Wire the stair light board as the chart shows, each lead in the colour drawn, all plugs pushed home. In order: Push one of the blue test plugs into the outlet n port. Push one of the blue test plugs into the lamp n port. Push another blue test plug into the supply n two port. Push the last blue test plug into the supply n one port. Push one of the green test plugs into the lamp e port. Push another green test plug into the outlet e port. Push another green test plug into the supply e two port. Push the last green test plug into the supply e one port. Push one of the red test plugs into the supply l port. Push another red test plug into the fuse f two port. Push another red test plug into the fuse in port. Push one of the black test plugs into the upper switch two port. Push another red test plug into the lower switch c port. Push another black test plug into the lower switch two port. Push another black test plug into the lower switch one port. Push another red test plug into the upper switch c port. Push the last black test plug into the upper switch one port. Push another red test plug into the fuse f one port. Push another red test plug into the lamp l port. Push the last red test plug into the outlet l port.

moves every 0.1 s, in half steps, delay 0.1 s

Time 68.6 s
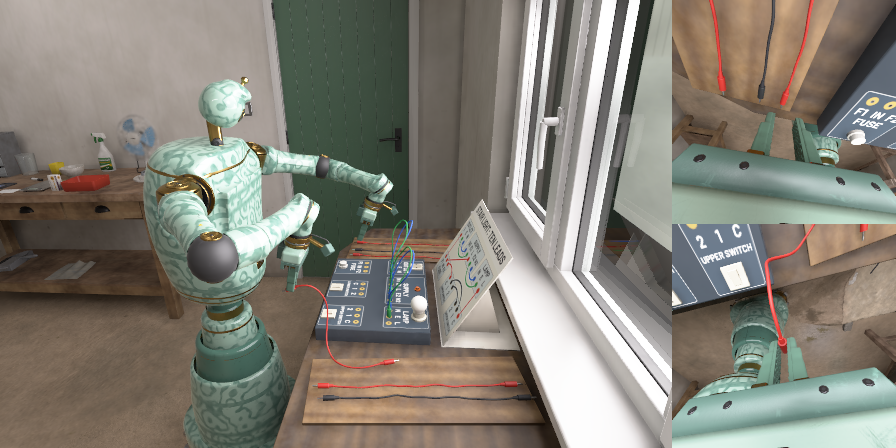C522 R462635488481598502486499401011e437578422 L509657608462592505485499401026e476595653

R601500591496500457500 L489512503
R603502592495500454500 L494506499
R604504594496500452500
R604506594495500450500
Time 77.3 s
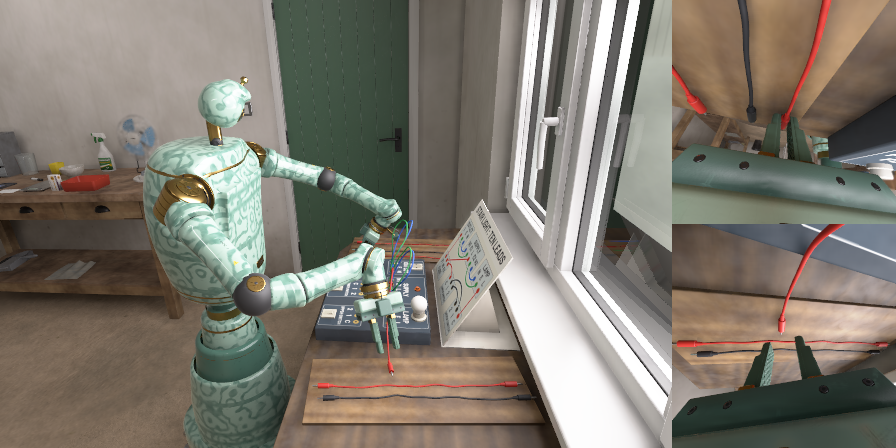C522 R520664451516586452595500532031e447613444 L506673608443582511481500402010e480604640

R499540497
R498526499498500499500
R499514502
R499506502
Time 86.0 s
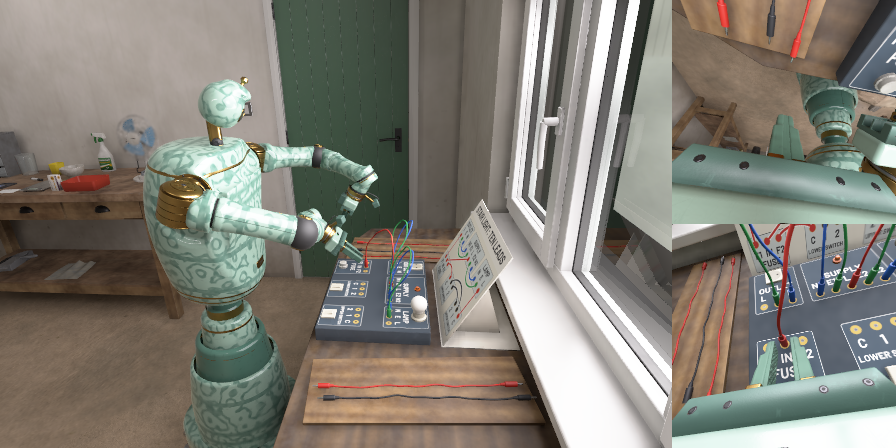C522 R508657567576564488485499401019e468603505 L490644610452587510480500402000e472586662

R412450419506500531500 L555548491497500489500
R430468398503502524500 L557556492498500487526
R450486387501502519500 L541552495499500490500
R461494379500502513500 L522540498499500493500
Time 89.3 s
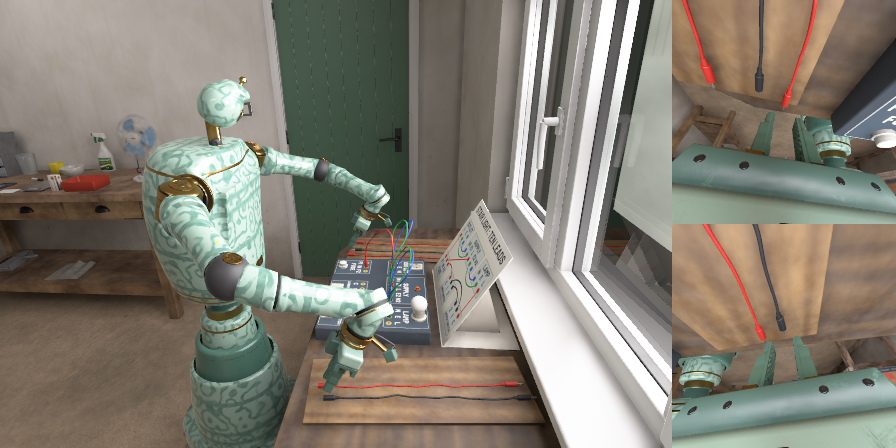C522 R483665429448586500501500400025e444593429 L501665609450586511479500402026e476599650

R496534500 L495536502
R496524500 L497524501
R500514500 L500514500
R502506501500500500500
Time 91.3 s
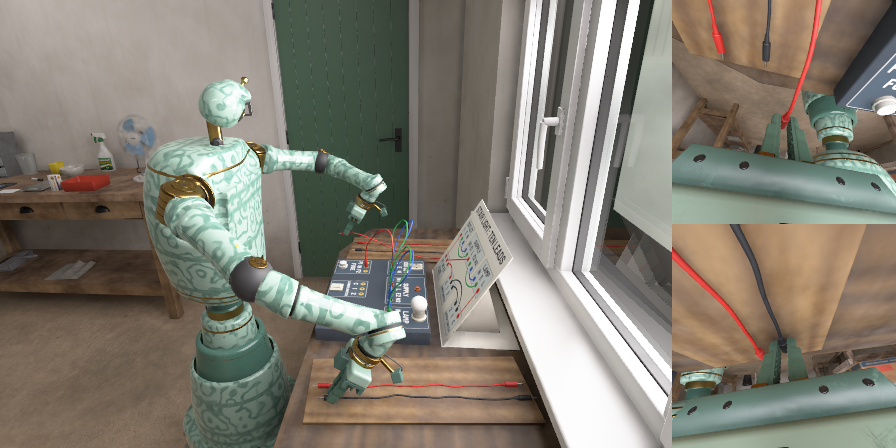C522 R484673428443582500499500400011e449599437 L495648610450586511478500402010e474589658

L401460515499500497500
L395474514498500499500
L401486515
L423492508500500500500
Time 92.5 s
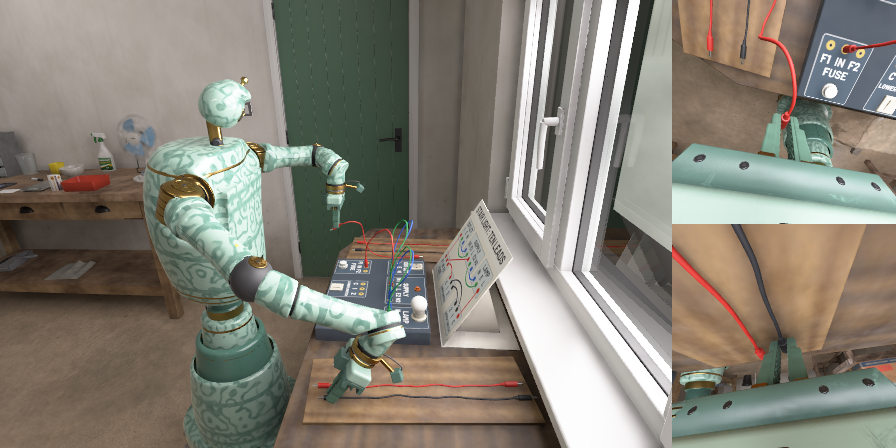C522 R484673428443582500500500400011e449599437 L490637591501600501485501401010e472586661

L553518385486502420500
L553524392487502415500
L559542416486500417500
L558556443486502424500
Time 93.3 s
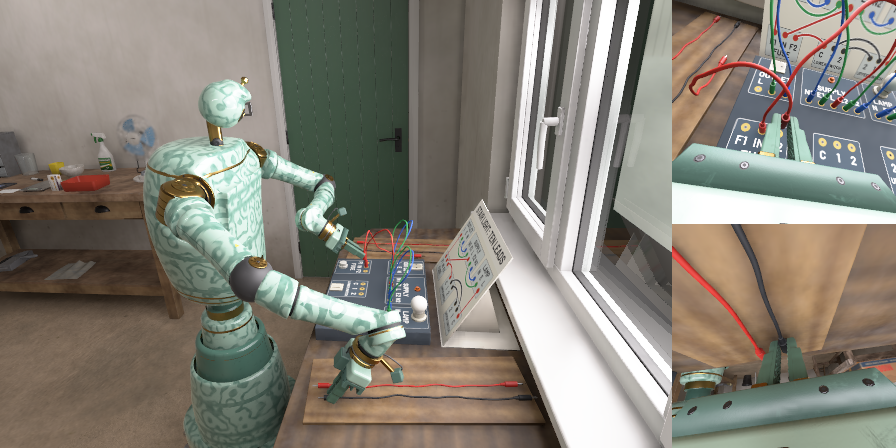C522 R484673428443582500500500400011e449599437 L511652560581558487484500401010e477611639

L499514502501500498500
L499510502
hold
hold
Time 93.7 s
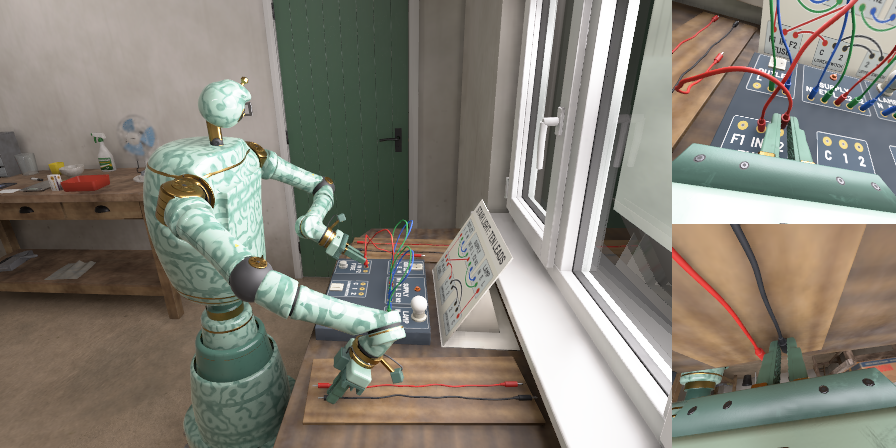C522 R484673428443582500500500400011e449599437 L511656560582556487484500401010e476613638

hold
hold
L500506500499500502500
L500514500
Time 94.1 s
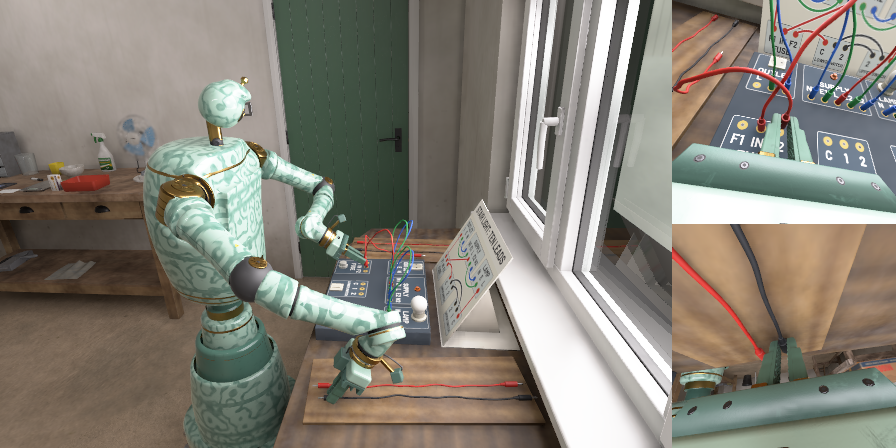C522 R484673428443582500500500400011e449599437 L511656560582556487484500401010e476613638

L499518502499500502500
L497518501
L499514502
L500512500
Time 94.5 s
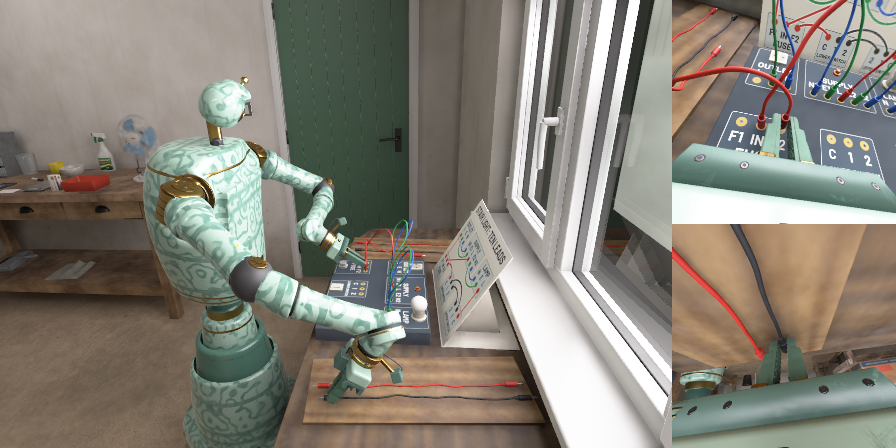C522 R484673428443582500500500400011e449599437 L511659560581557486484499401010e476614638

hold
hold
hold
L500514500e505498496
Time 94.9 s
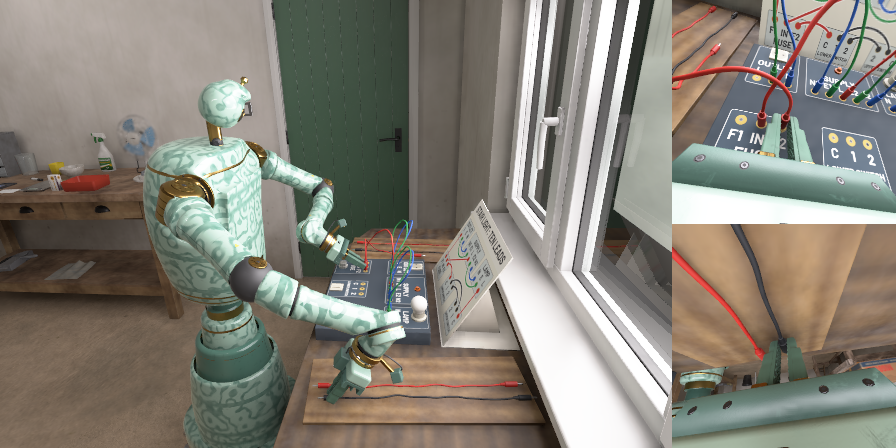C522 R484673428443582500500500400011e449599437 L511660560581556486484499401010e475614638

L500524500501500503500
R500500500 L500526500
L500524500
hold
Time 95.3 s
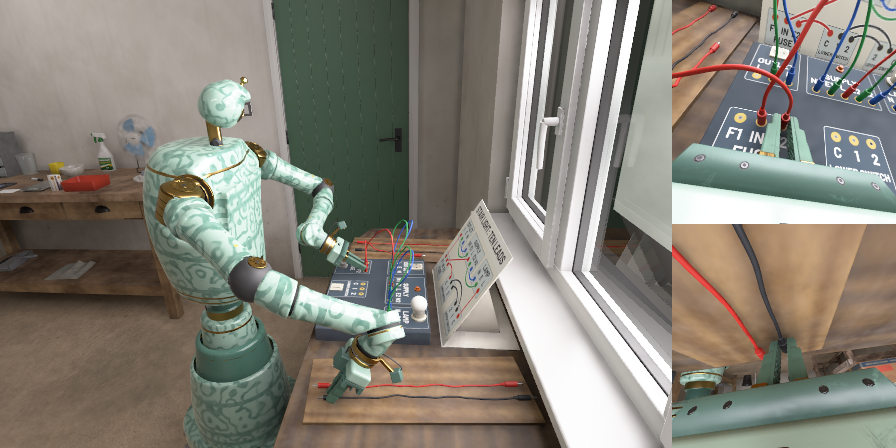C522 R483673429443582500500500400011e449599436 L511662560582555487484499401011e476614637

hold
hold
R498474499 L500510500
R493444501 L500502500501500507510
R481414501499500497500 L500500500500500504508
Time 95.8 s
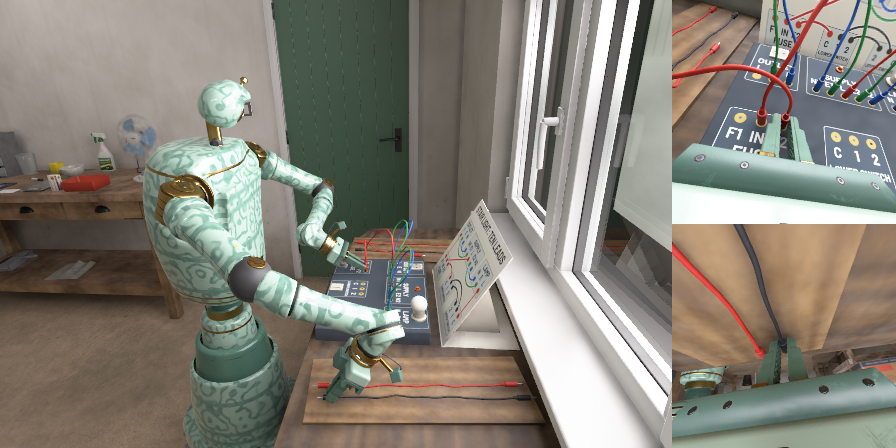C522 R483670428443582500500500400011e447596433 L511662560582556487484499401010e476614637

R464400503499500497500
R442402507501500494500e426428435 L497496501
R424414511503500490500 L495494502501500503500
R406432515502502492500 L477476506501500510500
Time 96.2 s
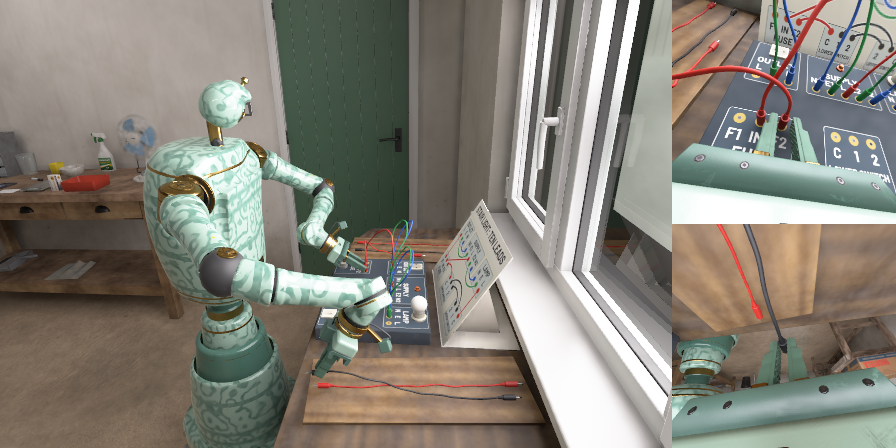C522 R477653429447584499500499400011e437585423 L511662560581557487484499401018e476614637

R394448516501502494500 L458458511499498518500
R385464515 L455446537487482536500
R382472516501500498500 L461442563474464552507e489462558
R383480519501500498500 L475450580465448556500e487448570
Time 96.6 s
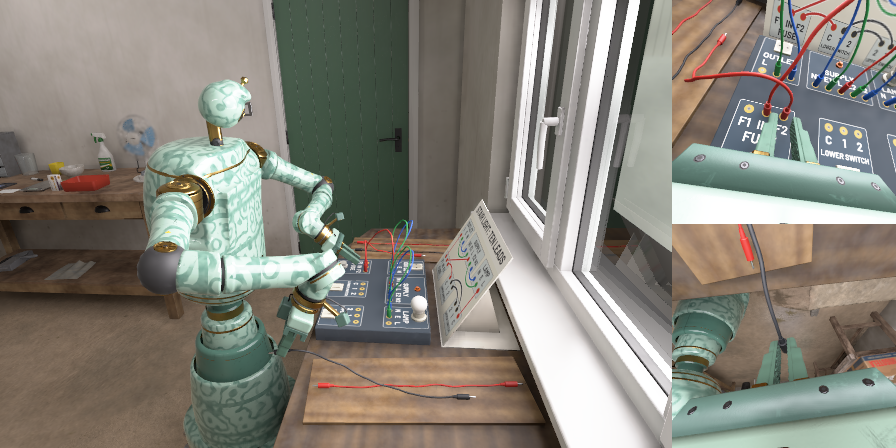C522 R456642432452588500500500400011e415578413 L505655563573568488490494401018e475612641

R383486519 L486460585463436553500
R393492517 L492468587464428549500
R416494516502504501500 L496472584467422544500
R482492525501514498500 L499478577471418537500
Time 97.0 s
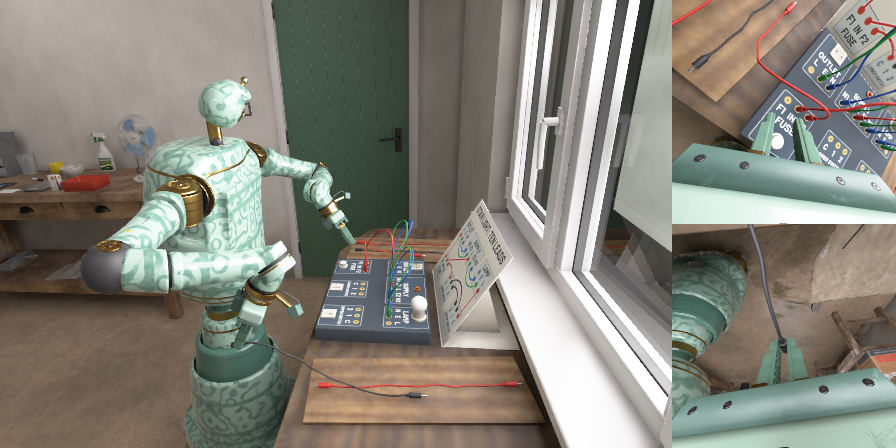C522 R433639436454589500500500400011e392575411 L501646580547588493537474411025e471601656

R550488538500522496500 L504482568472414530500
R594486553499520490500 L511488556472412522500
R603488567498514483500 L517496543475410512500
R597490577497508476500 L534502530475410505500
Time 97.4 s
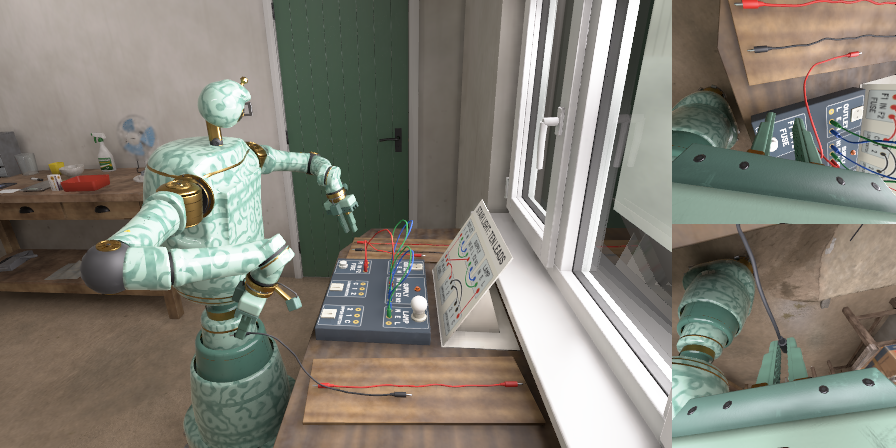C522 R439637444457590505488500401011e398575411 L502642594529596496585472455025e465593666

R590492585497504471500e585500512 L550506520475410500500
R589496591496500466500 L568512514474410497500
R587498595496500461500 L579514509473410495500
R583498599496500457500 L588516506472412494500
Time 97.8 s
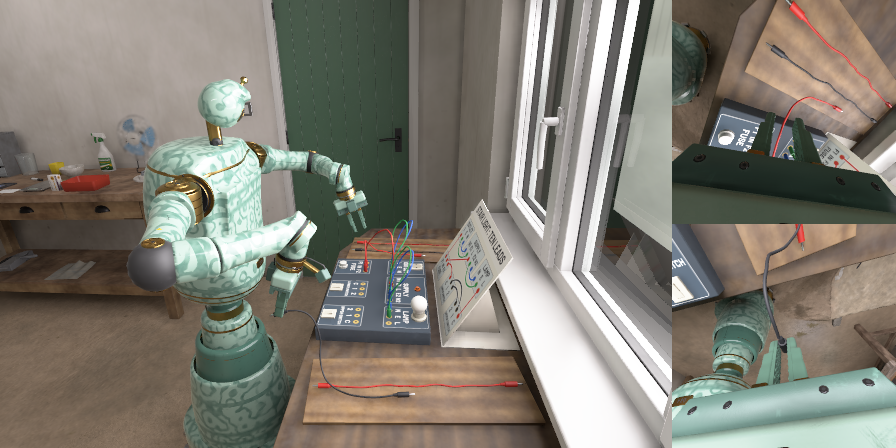C522 R461635463478597502485499401011e421576415 L514644599530595498591472530025e466594665

R577498601496500452500 L593516505470412493500
R571502604494500447500 L600520504468412492500
R565506608493498442500 L607524503468414492500
R560508612491498436500 L611526501468416492500
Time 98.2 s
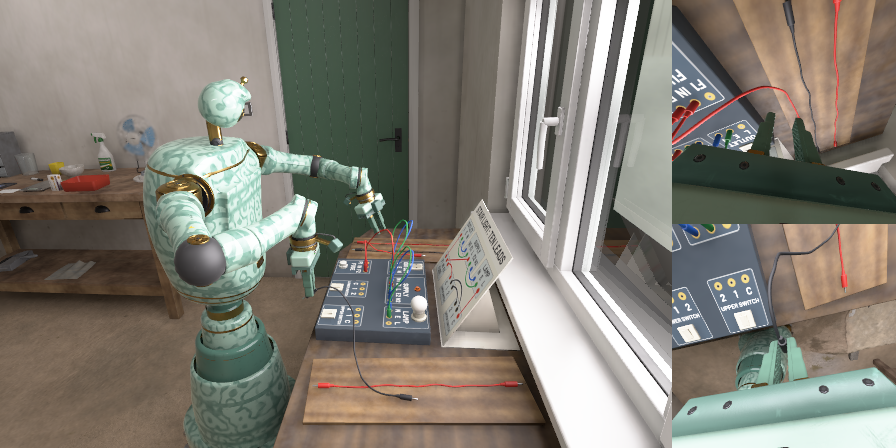C522 R476636484511599497485499401011e439580423 L534649600535594498553482583025e471598658

R558512611491500432500 L608528502471422491500
R567518595492500423500 L588526502477444492500
R574528574492498418500 L563522502485466494500
R572546530492498430500e516574545 L538516500493484496500
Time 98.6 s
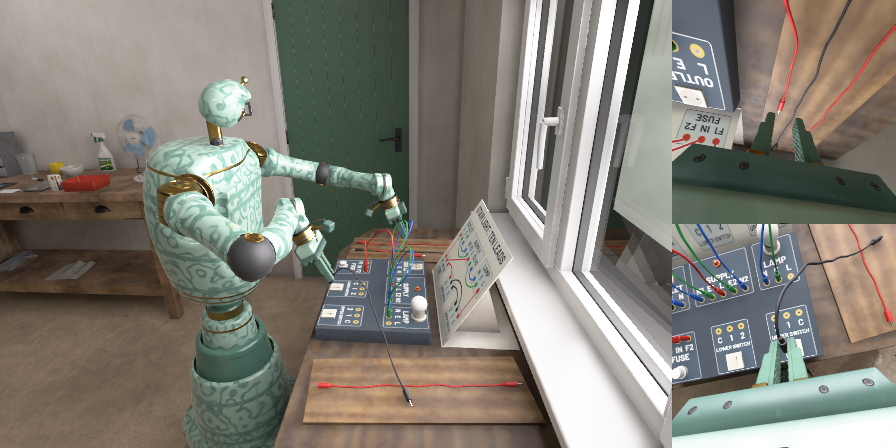C522 R490639504557582490484499401011e455591440 L555655601539592498507499600025e477602647

R566562492493498446500e492556514 L521512500
R547562476494498465500e485536499 L509510500
R526552482497498480500 L504506500
R509534491
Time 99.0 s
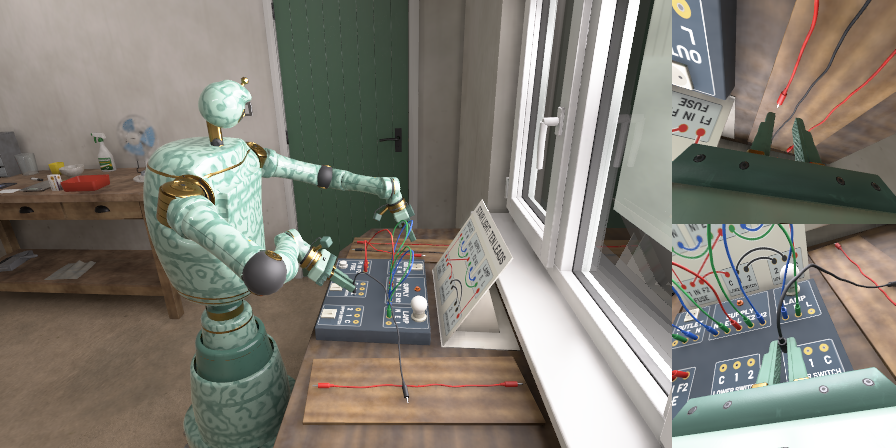C522 R502651504581558487485499401011e454600442 L559657601540592499503500600025e478603645

R500524496 L500500500
R499514497
R498510499
L498500499
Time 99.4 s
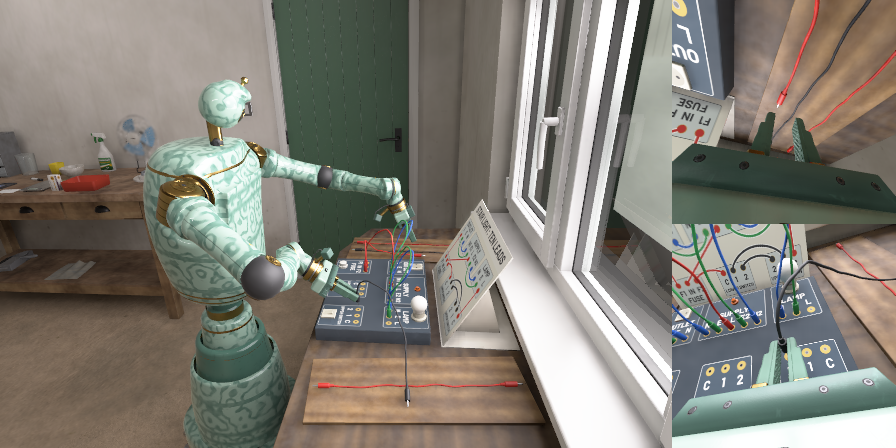C522 R503656503582556488485500401011e453601442 L559658601540592499503500600025e478603645

hold
hold
hold
hold
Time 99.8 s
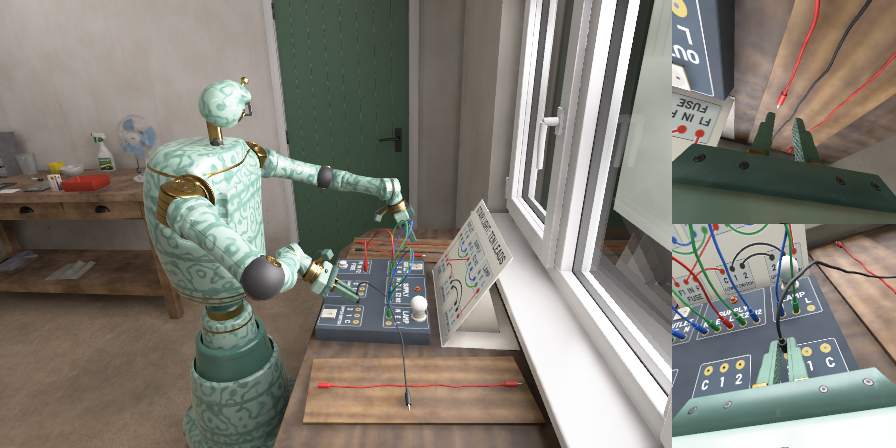C522 R503656503582556488485500401011e453601442 L559658601540592499503500600025e478604645

hold
hold
R501506498499500502500 L514530494499514481500
R501512498498500504500 L525558488497526464500
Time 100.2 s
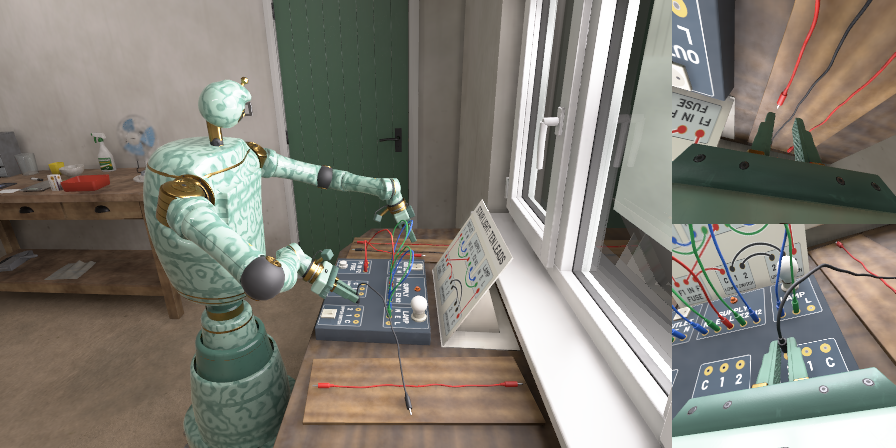C522 R503656503582556488485500401011e453601442 L559658601540592499503500600025e478604645

R500516500 L518568492496522469500
R499518502 L509556496498512483500
R498516499 L504542497
R498512499 L501530498499502497500
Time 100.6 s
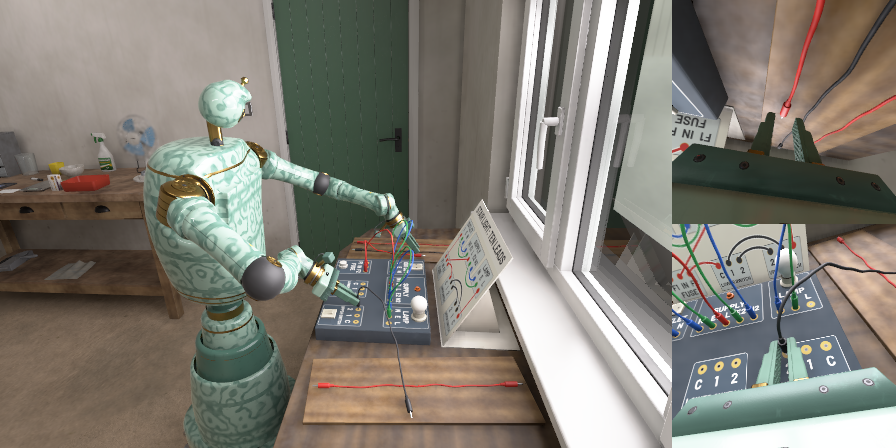C522 R503659503581557487485498401011e453602443 L563670599555583490517500599025e474611645

L500516500
L499506502
hold
hold
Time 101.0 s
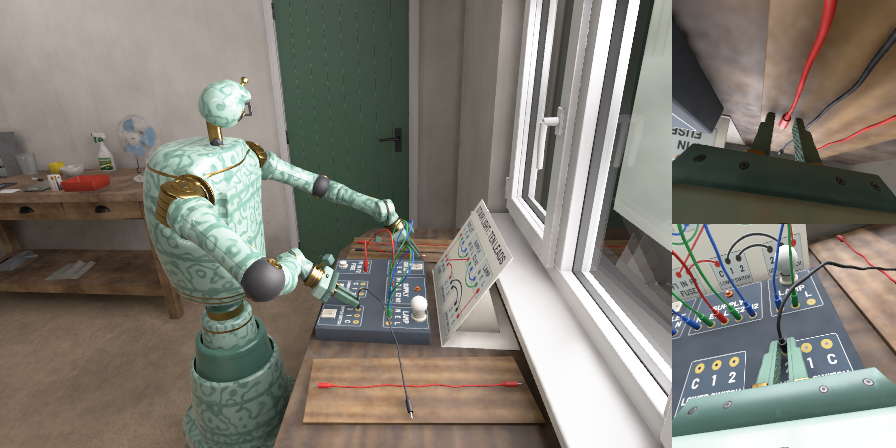C522 R503661503581557487485499401011e453603443 L563674599556582489518500598025e473612644

hold
hold
hold
R500514500 L499500502500500500489
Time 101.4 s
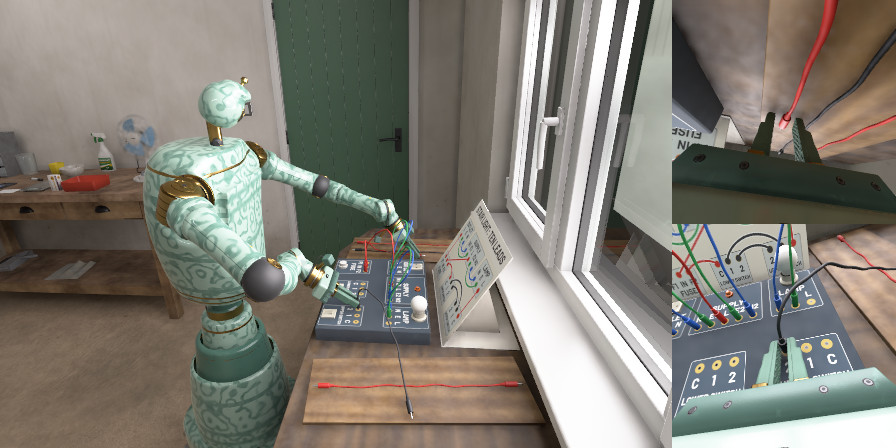C522 R503661503581557487485499401011e453603443 L563674599557582490518500598025e473613644

R500526500 L499498502500500500474
R500526500 L500498500
R498524499
R498518499502500505500
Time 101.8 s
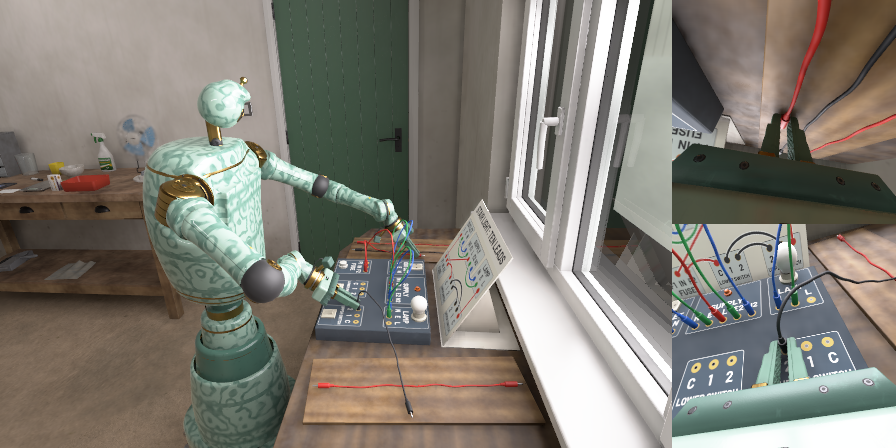C522 R503662503582555487485498401011e453605444 L563673599557582489518500598011e473612644

hold
hold
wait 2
L503500499
hold
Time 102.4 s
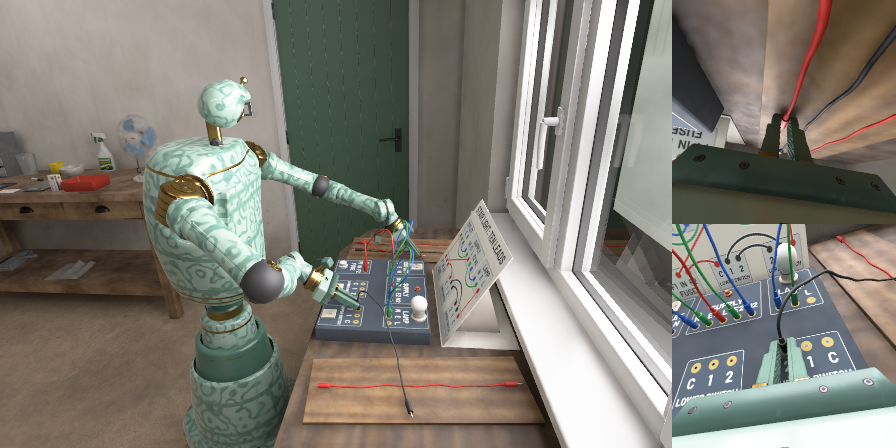C522 R503662503583555487485499401011e453605444 L563673599557582490518500598011e473612644

hold
L503502499
hold
L501496498
R500510500 L500470500
R500502500501500507510 L495440502502502501500
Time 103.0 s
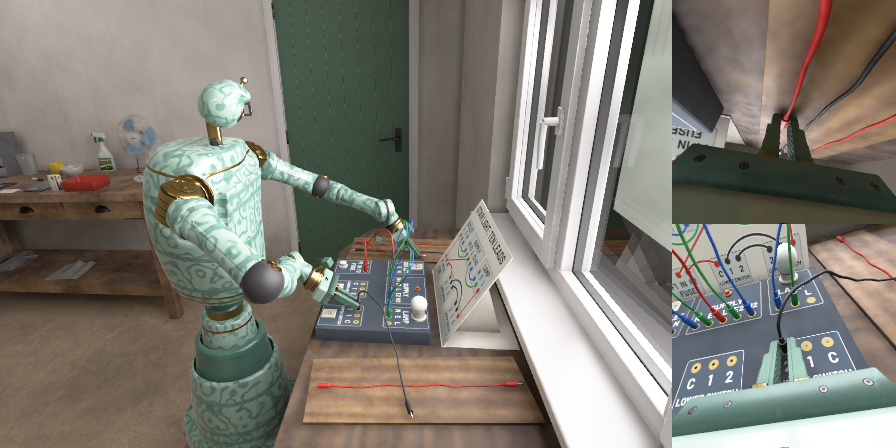C522 R503662503582555487485499401011e453605444 L563673599557582489518500598011e473612645

R500502500502500505508 L477412501508510502500
R500500500 L454400500515522501500e493450551
L426406503527540501500
R493494501501500503500 L402420504539556503500
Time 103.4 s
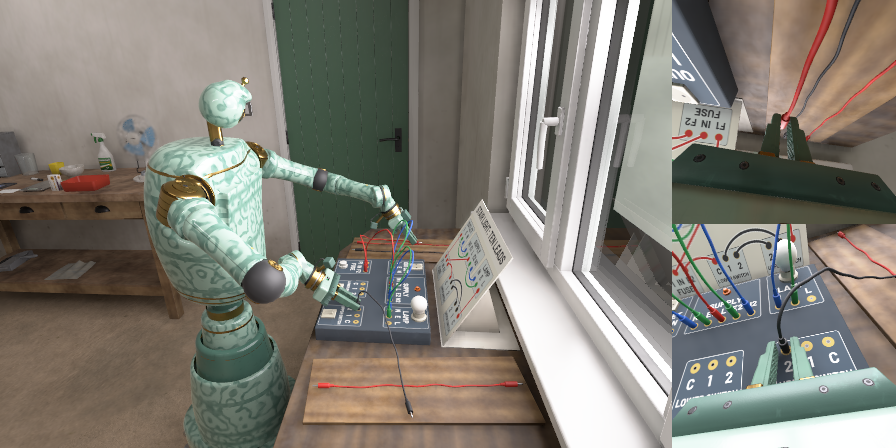C522 R504663503581557487485499401019e453604444 L559657599556582490525495597011e472606652

R476478503501500510500 L389432504545568506500
R456456501506504519500e497478485 L384440504547574505500
R448444483522524528500e487472470 L384444501547580505500
R448442461538546534507e475468457 L386446500550582504500
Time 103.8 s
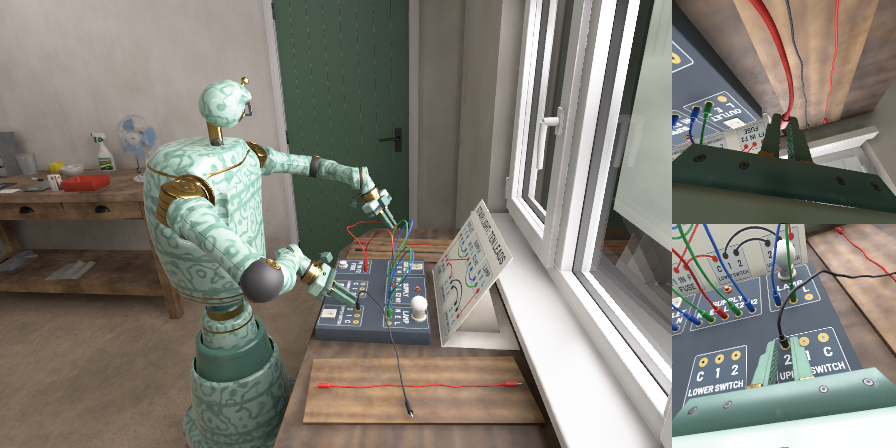C522 R499658503577563488484500401019e452602442 L537642600551586491564470571011e467595664

R455452444548564533500e468466451 L395450496548586503500
R463462437549574527500e463466451 L408454489546586502500
R472470435547582518500e461466454 L429458475546586500500
R475474432544584515500 L450462457545586497500
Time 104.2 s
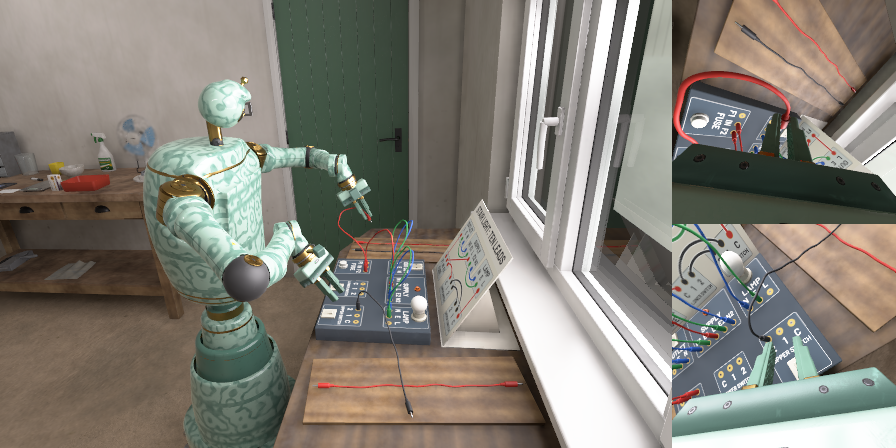C522 R490648494555582484445521420026e446595432 L516631599545589492589456510011e462587670

R479478430542588511500 L461464425543586496500
R482482431539588507500 L467468396541582495500
R486488433534590500500 L469472381539576496500
R489492435530590496500 L476476380536570492500
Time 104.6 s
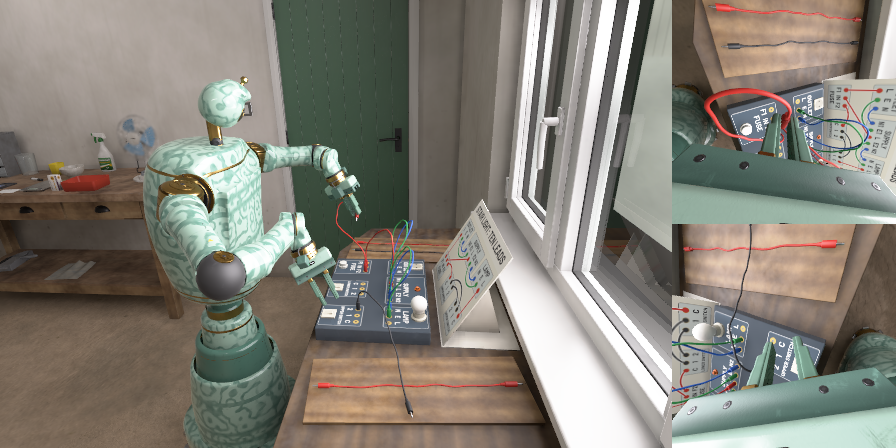C522 R485643480538591482409533475026e436589423 L507623585543590493573460445011e473585660

R502496437525592491500 L497484396533566477500
R513502441523592487500 L520496413532564462500
R526506444522592485500 L527518417534560450500
R535506444521590482500 L523540410535554444500
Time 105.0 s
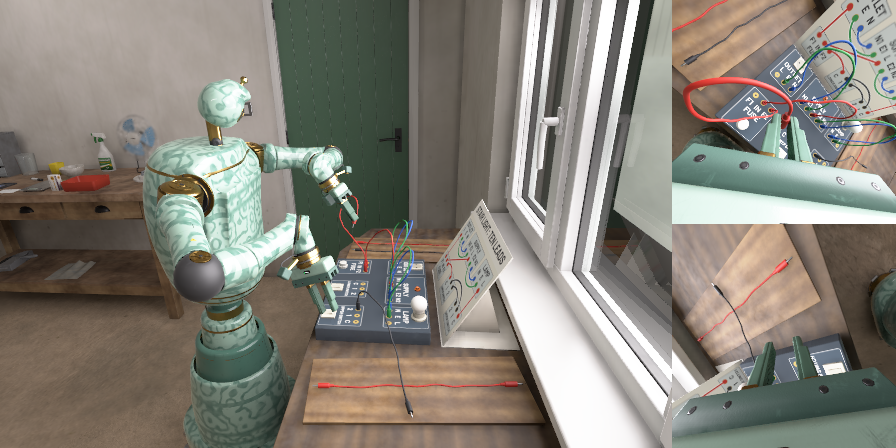C522 R485643467530593478417537542026e429586419 L506620563553584493532472409011e487584638

R542508443519590481500 L514562407535546448500
R546510443518590480500 L506578412532538458500
R553512444519590478500 L501596435523526469500
R554514445517590477500 L497606460511516479500
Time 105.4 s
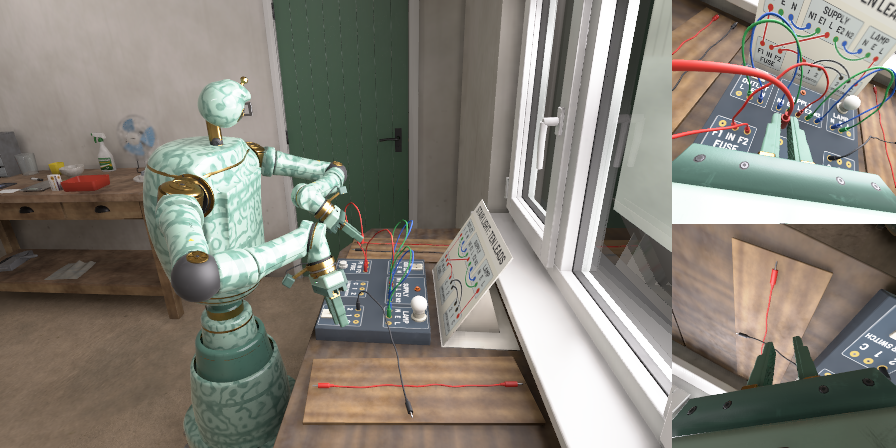C522 R494645455526593472467535587026e429586419 L509632544577564490493493401011e489597619

R555514444515590476500 L495596484504508488500
R559516445515590476500 L495576497
R563518443513590475500 L496550503
R564520441512590473500e540508524 L496532503
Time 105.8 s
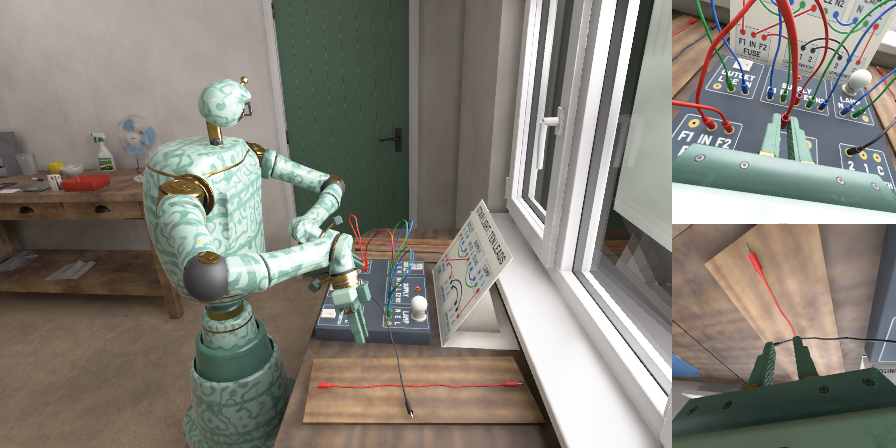C522 R505648443521592467533525591026e434588422 L509651538582556487485500401011e486606613

R566520440511590472500 L499518502e501500498
R564522441510584473500 L499510502
R553524449507566479500 L500504500
R537524456504546484500
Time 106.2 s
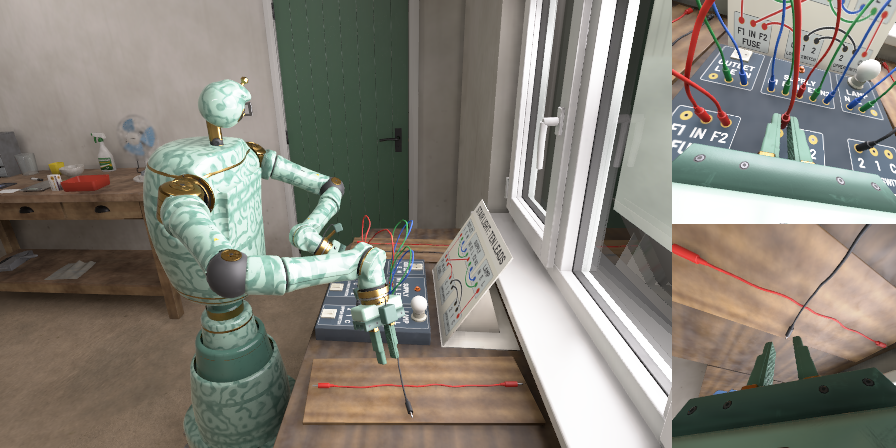C522 R519653430515592463585507553026e443590428 L508655539582556487484500401011e486607613

R522518471500524491500
R509514482
R503510490
R501506494
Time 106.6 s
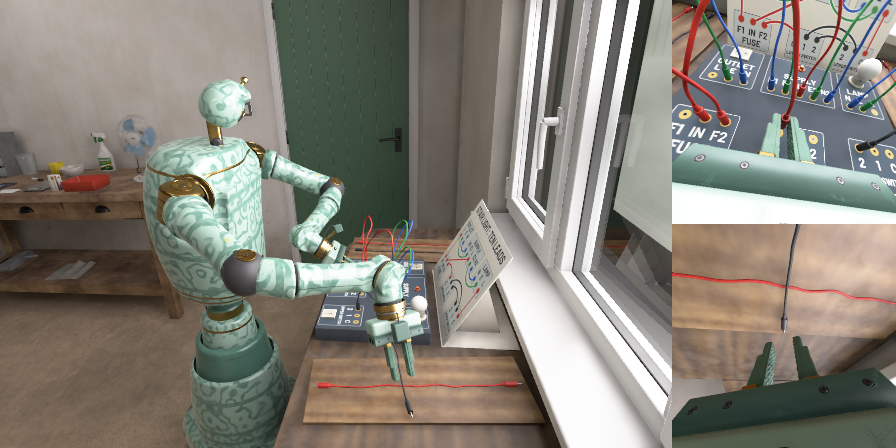C522 R524657423513591462594501533026e447592432 L508656538582556487485500401011e486607613

hold
hold
hold
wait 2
L497498501
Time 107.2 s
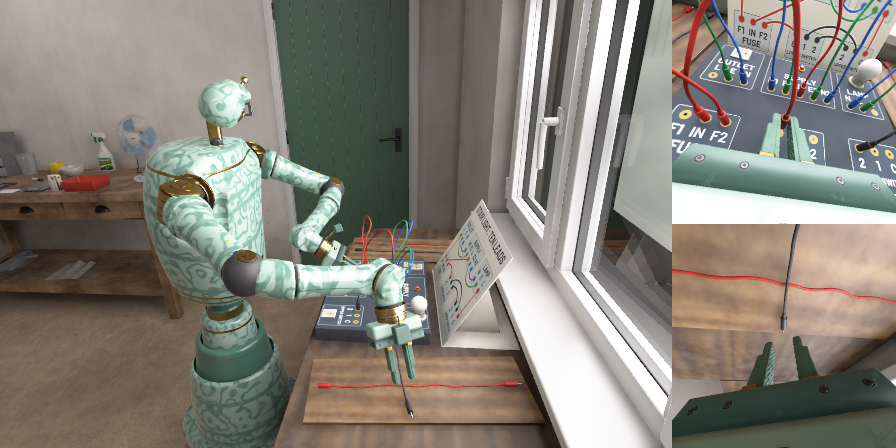C522 R525658422513591461594500533026e447593432 L508656538582556487485500401011e486607613

hold
L497498501
hold
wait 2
R506530489483500493507 L497506501
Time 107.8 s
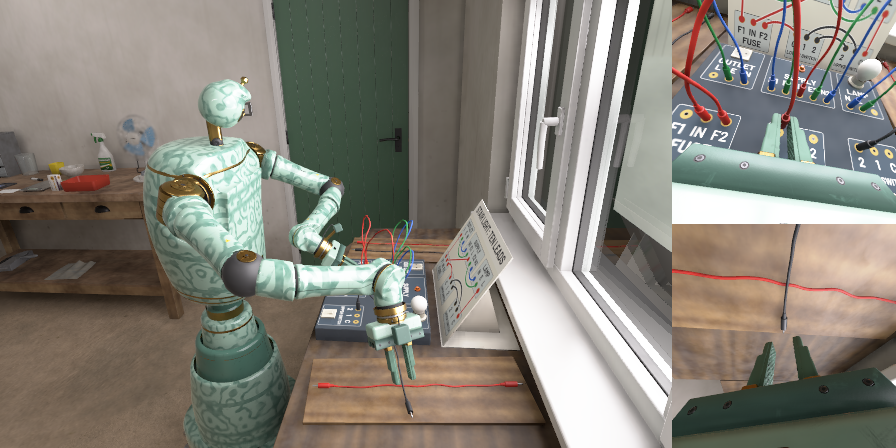C522 R525658422513591461594500534026e447593432 L508656539582556487485500401011e486607613

R510560481468498487500 L496514503501500503500
R509568484472498489500 L498520504
R504556493485498494500 L501518503
R501540498 L499514502
